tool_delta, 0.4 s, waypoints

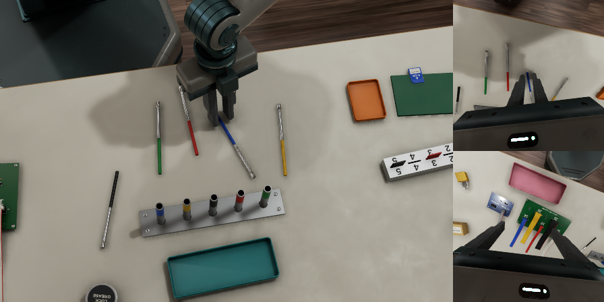R -497 1083 394, 0 100 0, 94 0 34, 128. L 51 1237 570, 8 99 -15, 88 0 48, 19. Camera 1258, 5 93 37, 100 -5 0

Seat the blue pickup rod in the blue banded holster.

R501500500 L501500507500500500500
